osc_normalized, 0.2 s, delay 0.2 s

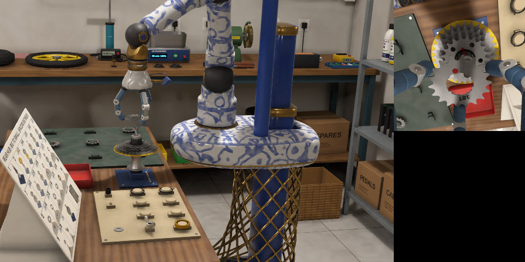R 377 232 196, 0 0 -100, 67 74 0, 72, tips 0 -43 146, 38 22 146, -38 22 146. Base. Camera 602 2030 689, -22 -93 -28, -98 21 4

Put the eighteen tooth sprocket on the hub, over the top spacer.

[0.002, 0.002, -0.076, 0.001, 0.002, -0.012, 0.20, 0.000, 0.000, 0.000, 0.000, 0.000, 0.000, 0.000, 0.000, 0.000, 0.000, 0.000, 0.000]
